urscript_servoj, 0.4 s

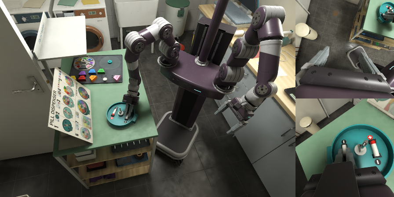R joints 26 28 61 97 -39 -49 -5, 427 -250 35, 68 20 -71, 29 -96 0, 13. L joints 32 1 -2 135 37 43 82, 350 259 308, 33 -28 -90, -64 -77 1, 94. Torso joints 795. Base. Camera 912 165 1009, -54 -30 -79, -54 84 4
servoj([0.4578, 0.4875, 1.0647, 1.6919, -0.6864, -0.8605, -0.0949]) # right
rq_move(220) # right
servoj([0.5564, 0.0235, -0.0276, 2.3584, 0.6503, 0.7571, 1.4233]) # left
rq_move(0) # left
set_torso([0.795])
set_base([0.000, 0.000, 0.0000])

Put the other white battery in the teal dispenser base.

servoj([0.4668, 0.5032, 1.0714, 1.6793, -0.6929, -0.8799, -0.1005]) # right
rq_move(254) # right
servoj([0.5556, 0.0234, -0.0277, 2.3584, 0.6499, 0.7565, 1.4243]) # left
set_base([0.000, 0.000, -0.0001])
